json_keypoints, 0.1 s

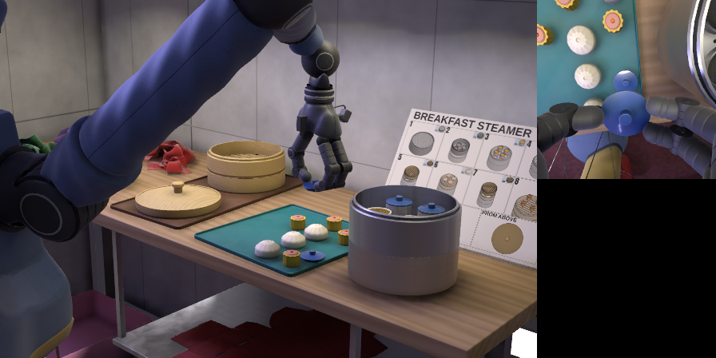R 452 -591 988, 0 1 -100, -57 -82 -1, 41, tips 0 -35 159, 15 29 160, -15 29 160. Base. Camera -1017 -1061 1455, 89 35 -28, 37 -93 0
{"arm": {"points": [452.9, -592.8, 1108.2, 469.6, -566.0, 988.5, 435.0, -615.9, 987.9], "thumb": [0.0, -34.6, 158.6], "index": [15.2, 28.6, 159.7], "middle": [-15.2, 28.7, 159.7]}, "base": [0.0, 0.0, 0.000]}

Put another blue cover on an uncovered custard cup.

{"arm": {"points": [442.5, -634.0, 1123.0, 457.5, -617.7, 1002.8, 425.5, -651.1, 1003.2], "thumb": [0.0, -31.2, 157.5], "index": [15.2, 25.5, 158.7], "middle": [-15.2, 25.6, 158.8]}}
